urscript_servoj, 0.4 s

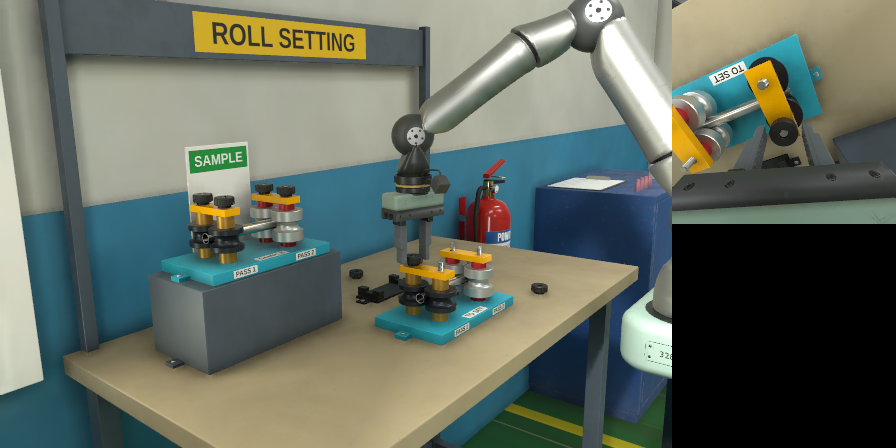R joints 100 28 43 107 -24 54 -119, 237 -440 983, 0 0 -100, 96 -29 0, 42. Torso joints 518. Base. Camera 1135 193 1272, -72 -66 -20, -67 74 -3
servoj([1.7401, 0.4909, 0.7511, 1.8688, -0.4137, 0.9405, -2.0753])
rq_move(157)
set_torso([0.518])
set_base([0.000, 0.000, 0.0000])

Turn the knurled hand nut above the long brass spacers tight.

servoj([1.6911, 0.4714, 0.6849, 1.8696, -0.3715, 0.9283, -1.8624])
rq_move(255)
set_base([0.000, 0.000, -0.0001])
